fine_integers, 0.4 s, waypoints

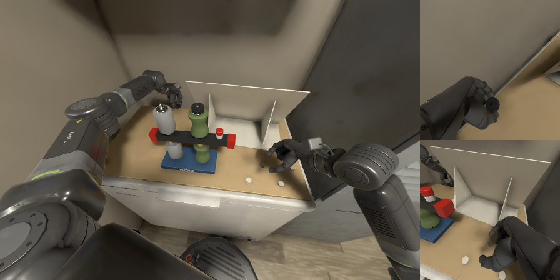R 421 -40 958, -13 49 -87, 97 26 0, 32, tips 16 15 124, 15 79 125, 6 43 74, -10 40 66, -22 39 59. L 659 496 901, 0 0 -100, -100 -8 0, 29, tips 15 -25 124, 24 -69 125, 6 -68 125, -10 -41 57, -21 -40 52. Base. Head 23 44. Camera 98 35 1358, 62 29 -74, 40 -92 -2
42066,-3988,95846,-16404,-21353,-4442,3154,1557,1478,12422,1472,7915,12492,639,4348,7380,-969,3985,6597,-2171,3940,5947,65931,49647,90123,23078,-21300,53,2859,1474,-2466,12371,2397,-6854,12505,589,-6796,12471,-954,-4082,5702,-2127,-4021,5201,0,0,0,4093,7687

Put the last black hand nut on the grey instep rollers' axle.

42083,-4015,95839,-16398,-21337,-4484,3134,1614,1464,12469,1468,7920,12488,640,4349,7390,-974,3985,6602,-2157,3940,5956,65918,49709,93391,23073,-21305,28,1401,1608,-4049,11971,2284,-6070,12318,643,-6062,12187,-1036,-4257,5581,-2089,-4022,5186,-9,-5,-1,4091,7685
